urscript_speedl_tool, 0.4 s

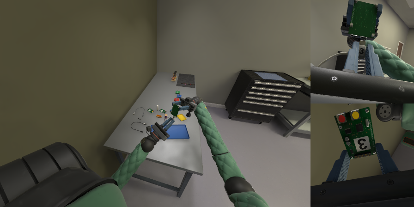R 131 380 490, -80 -26 -54, 57 -2 -82, 49. L 101 470 461, 72 -48 49, 57 1 -82, 14. Camera 785, 0 59 81, 100 0 0

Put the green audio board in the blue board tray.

speedl(in_tool([0.000, -0.001, -0.001, 0.00, 0.00, 0.00]), a=5) # right
rq_move(164) # right
speedl(in_tool([0.003, 0.000, 0.006, 0.00, 0.00, 0.00]), a=5) # left
rq_move(255) # left
